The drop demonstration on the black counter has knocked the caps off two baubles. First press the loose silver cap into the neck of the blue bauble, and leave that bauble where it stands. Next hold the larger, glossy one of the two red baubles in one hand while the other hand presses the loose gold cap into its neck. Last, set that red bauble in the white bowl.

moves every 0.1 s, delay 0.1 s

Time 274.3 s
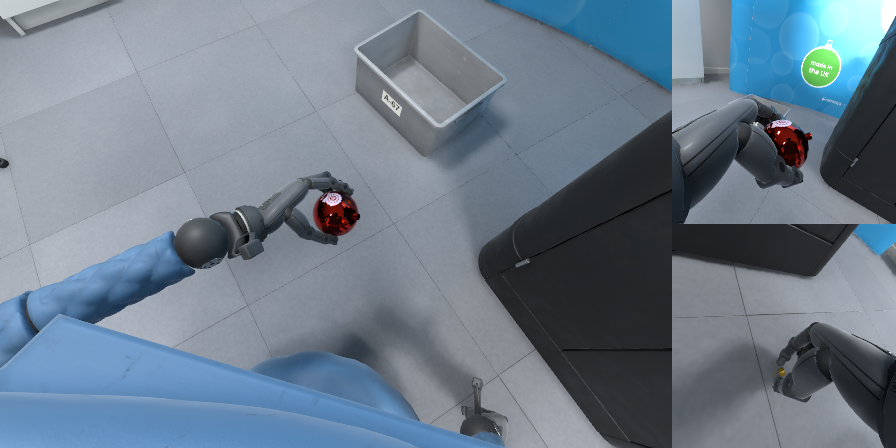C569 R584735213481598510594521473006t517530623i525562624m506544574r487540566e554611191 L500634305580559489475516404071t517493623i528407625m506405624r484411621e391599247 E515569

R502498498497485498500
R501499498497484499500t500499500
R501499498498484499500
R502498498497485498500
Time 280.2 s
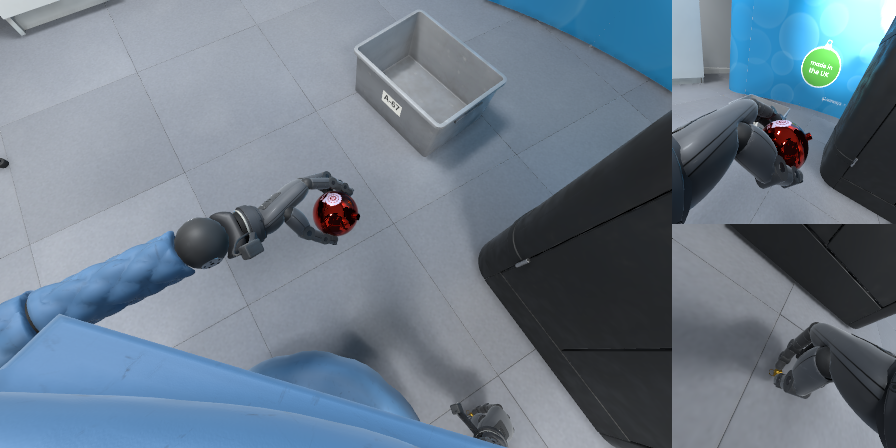C569 R585737211485598490591518537000t516536623i524557624m506544566r487541559e562611190 L500634305580559489475516404071t517493623i528407625m506405624r484411621e390599247 E515569

Rt502505499m500501499r500501499 Lm499513499
Lm499513499
Lm499513499
Lm499513499
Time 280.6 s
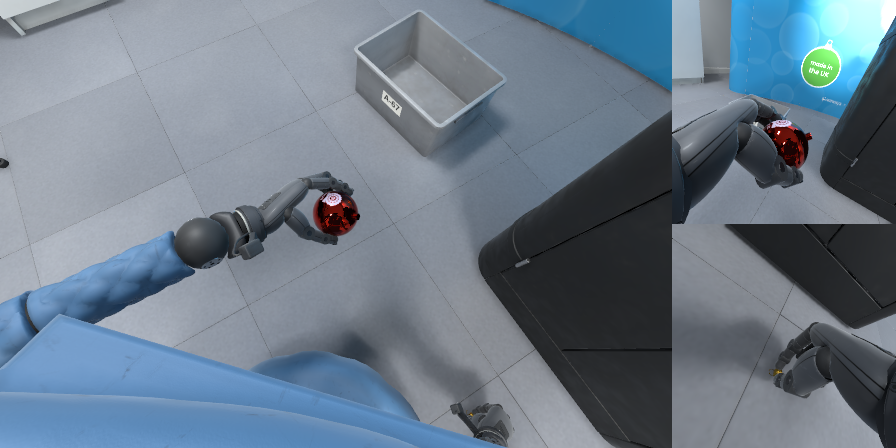C569 R586737211485598490591518537000t517536623i524557624m506545565r487542558e562611190 L500634305580559489475516404071t517493623i528407625m506405624r484411621e391599247 E515569

Lm499513499
Lm499513499
Lm499513499
Lm499513499
Lm499513499
Lm499513499
Lm499513499
Lm499513499
Lm499513499
Lm499513499
Lm499513499
Lm499513499
Lm499513499
Lm499513499
Lm499513499
Lm499513499
Lm499513499
Lm499513499
Lm499513499
Lm499513499
R501497500 Lm499513499
R501495500 Lm499513499
R500495500 Lm499513499
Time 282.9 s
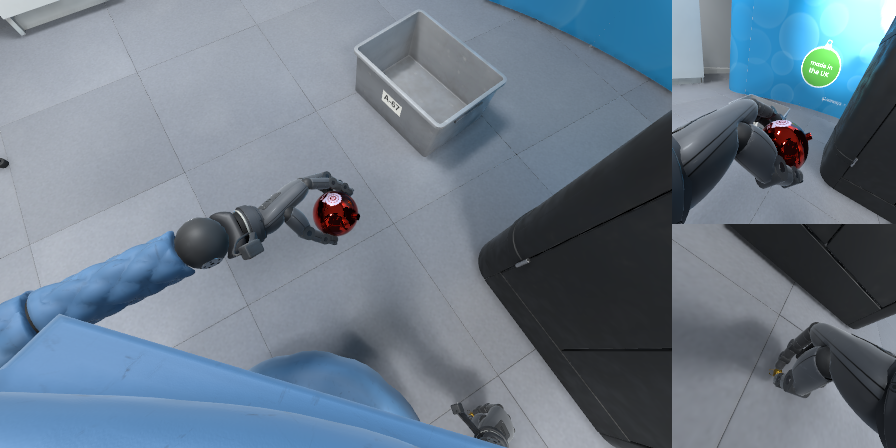C569 R586736211485598490591518536000t517536623i524557624m506545565r487542558e562610189 L500634305580559489475516404071t517493623i528407625m506405624r484411621e390599247 E515569

R500496500t501506498 Lm499513499
R499496499 Lm499513499
R499495500 Lm499513499
R500495500t501502499i500496499 Lm499513499
